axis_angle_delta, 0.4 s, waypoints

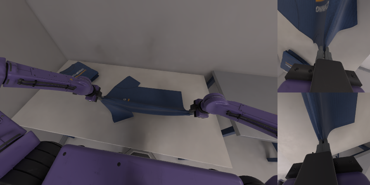R 426 -286 968, 27 -1 -96, 96 -1 27, 4. L 436 331 967, 27 0 -96, -96 0 -27, 7. Base. Head 9 54. Camera 122 11 1532, 58 9 -81, 15 -99 0

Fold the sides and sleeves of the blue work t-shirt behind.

right position: -0.1 0.0 0.1; rotation: 0.82 -0.39 -0.41 0.1; gripper: 0.2
left position: -0.1 0.0 0.1; rotation: -0.03 -1.00 0.08 0.1; gripper: 0.8
base: 0.0 0.0 0.0
